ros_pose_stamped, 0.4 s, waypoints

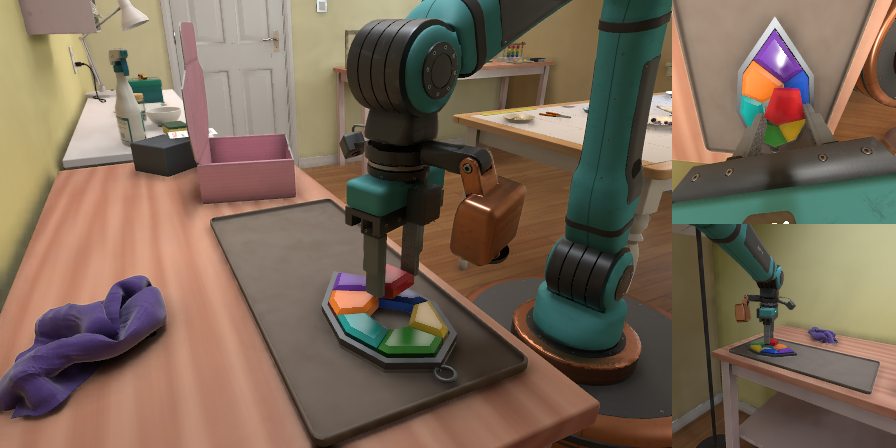R 669 -67 63, 0 0 -100, -100 2 0, 52. Camera 1039 199 326, -66 -63 -40, -69 73 -1
pose: {position: {x: 0.6685, y: -0.0674, z: 0.0634}, orientation: {x: 0.700, y: -0.714, z: 0.002, w: 0.001}}
gripper: {position: 0.0521}

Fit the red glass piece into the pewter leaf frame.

pose: {position: {x: 0.6863, y: -0.0445, z: 0.0505}, orientation: {x: 0.839, y: -0.544, z: 0.000, w: 0.002}}
gripper: {position: 0.0463}
